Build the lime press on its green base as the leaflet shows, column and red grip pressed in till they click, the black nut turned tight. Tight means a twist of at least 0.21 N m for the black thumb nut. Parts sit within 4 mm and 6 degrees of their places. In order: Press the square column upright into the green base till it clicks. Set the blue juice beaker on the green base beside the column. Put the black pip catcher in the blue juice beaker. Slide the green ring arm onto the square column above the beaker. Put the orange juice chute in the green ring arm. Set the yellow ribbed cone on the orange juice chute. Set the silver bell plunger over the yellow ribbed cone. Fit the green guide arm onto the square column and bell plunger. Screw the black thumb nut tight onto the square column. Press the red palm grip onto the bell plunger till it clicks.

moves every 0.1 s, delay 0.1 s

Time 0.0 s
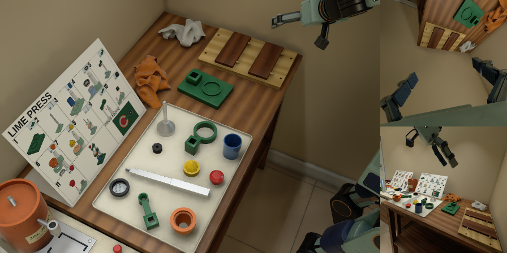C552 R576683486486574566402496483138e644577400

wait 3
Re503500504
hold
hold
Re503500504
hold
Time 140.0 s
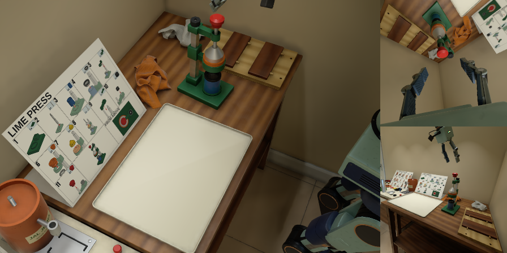C552 R528671495468582548417500445090e621579423

hold
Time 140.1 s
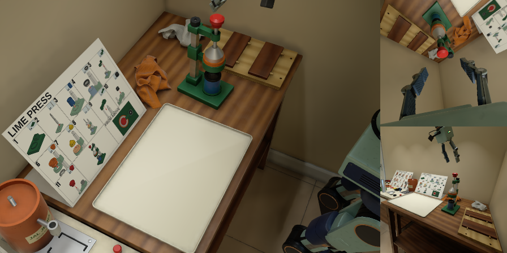C552 R528671495468582548417500445090e621579423

done
